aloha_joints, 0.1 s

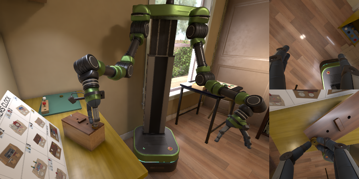R joints 23 40 69 30 -83 132, 700 -425 943, -1 -1 -100, -88 -47 1, 13, tips 0 -16 145, 12 15 147, -12 14 146. L joints 16 22 68 41 -100 58, 613 282 767, 22 -6 -97, -25 -97 0, 126, tips 0 75 145, 12 -74 147, -12 -74 147. Torso joints 615. Base. Camera 1159 -273 1258, -94 2 -34, 1 100 3
[0.280, 0.383, 1.186, 0.714, -1.741, 1.016, 1.00, 0.000, 0.075, 0.145, 0.012, -0.074, 0.147, -0.012, -0.074, 0.147, 0.400, 0.693, 1.208, 0.520, -1.443, 2.305, 0.10, 0.000, -0.016, 0.145, 0.012, 0.015, 0.147, -0.012, 0.014, 0.146, 0.615, 0.000, 0.000, 0.000]

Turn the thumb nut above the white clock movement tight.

[0.280, 0.384, 1.185, 0.714, -1.740, 1.016, 1.00, 0.000, 0.075, 0.145, 0.012, -0.074, 0.147, -0.012, -0.074, 0.147, 0.427, 0.819, 0.977, 0.702, -1.700, 1.758, 0.10, 0.000, -0.016, 0.145, 0.012, 0.014, 0.146, -0.012, 0.014, 0.146, 0.615, 0.000, 0.000, 0.000]
